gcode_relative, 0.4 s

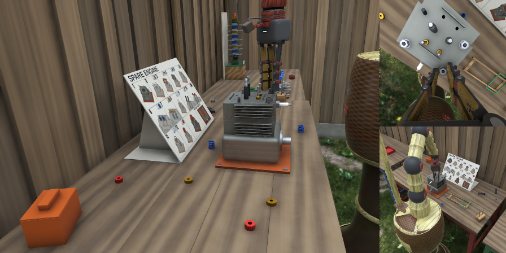R 445 217 205, 0 0 -100, 64 -77 0, 21. Base. Camera 405 1088 381, 31 -89 -33, -95 -31 -7

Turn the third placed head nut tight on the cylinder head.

G91 G1 X0.0 Y0.4 Z0.0 A0.0 B0.1 C37.9 S21.2
